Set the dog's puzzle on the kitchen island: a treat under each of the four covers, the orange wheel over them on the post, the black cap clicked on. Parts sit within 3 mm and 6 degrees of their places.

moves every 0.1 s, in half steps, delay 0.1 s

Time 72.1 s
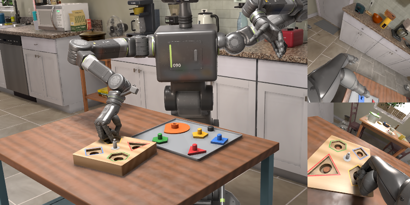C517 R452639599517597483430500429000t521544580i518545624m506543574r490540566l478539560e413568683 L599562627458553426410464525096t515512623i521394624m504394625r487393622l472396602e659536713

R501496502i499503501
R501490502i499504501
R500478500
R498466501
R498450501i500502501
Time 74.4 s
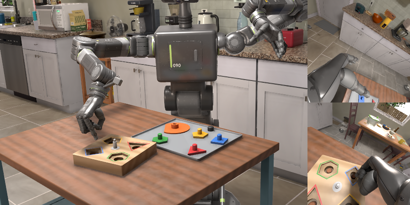C517 R439627579517597484430500428000t521544581i517548625m506543574r490540566l478539560e419565677 L599562626458553426410464525096t515512623i521394624m504394625r487393622l472396602e659536713

R497552499
R499530503
R499520503
R499508503
R501504502
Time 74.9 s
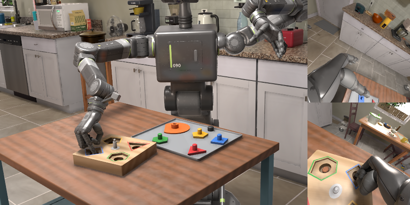C517 R438638577517597483430500429000t521544581i517548625m506543574r490540566l478539560e421571675 L599562626458553426410464525096t515512623i521394624m504394625r487393622l472396602e659536713

hold
hold
R500500500
R502500499i499500500
R504500498
R504500498499500498500
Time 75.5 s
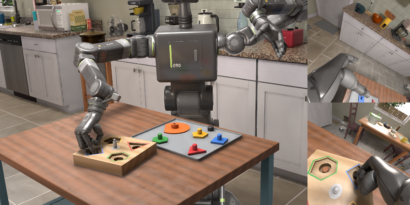C517 R438639577517597483430500429000t521544581i517548625m506543574r490540566l478539560e421571675 L599562627458553426410464525096t515512623i521394624m504394625r487393622l472396602e659536713

hold
hold
R498496501
R498490501
R500478500
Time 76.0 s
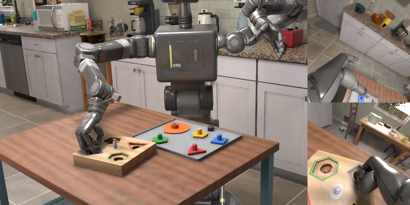C517 R438639576518597483430500429000t521544581i517548624m506543574r490540566l478539560e421571675 L599562627458553426410464525096t515512623i521394624m504394625r487393622l472396602e659536713

R500466500
R501450502
R499440503
R499444503
R498460501
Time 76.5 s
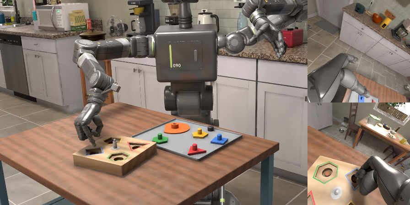C517 R438629576518597483430500429000t521544581i517548625m506543574r490540566l478539560e420567676 L599562626458553426410464525096t515512623i521394624m504394625r487393622l472396602e659536713

R499478503
hold
hold
hold
Rt500500502i499503501
Rt499498518i498517504
